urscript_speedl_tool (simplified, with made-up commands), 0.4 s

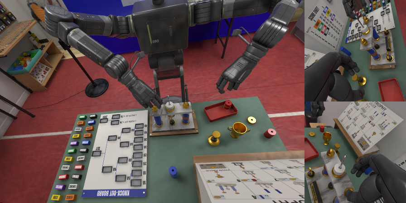R -82 518 381, 20 97 13, 64 -3 -77, 38, tips 15 20 124, 24 73 125, 6 74 125, -10 40 66, -21 39 60. L 230 508 411, -1 100 0, 87 1 50, 38, tips 15 -21 124, 24 -73 125, 6 -74 126, -10 -40 66, -21 -39 59. Base. Camera 1641, -15 80 59, 98 18 0

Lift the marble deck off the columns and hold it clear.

right: speedl(in_tool([0.003, 0.000, 0.001, -0.13, 0.05, 0.64]), a=5)
right: rq_move(152)
right: set_thumb([0.000, 0.000, 0.000])
right: set_index([0.000, 0.000, 0.000])
right: set_middle([0.000, 0.000, 0.000])
right: set_ring([0.000, 0.000, 0.000])
right: set_little([0.000, 0.000, 0.000])
left: speedl(in_tool([0.000, 0.002, 0.001, 0.00, 0.00, 0.00]), a=5)
left: rq_move(154)
left: set_thumb([0.000, 0.000, 0.000])
left: set_index([0.000, 0.000, 0.000])
left: set_middle([0.000, 0.000, 0.000])
left: set_ring([0.000, 0.000, 0.000])
left: set_little([0.000, 0.000, 0.000])
set_base([0.000, 0.000, 0.000])
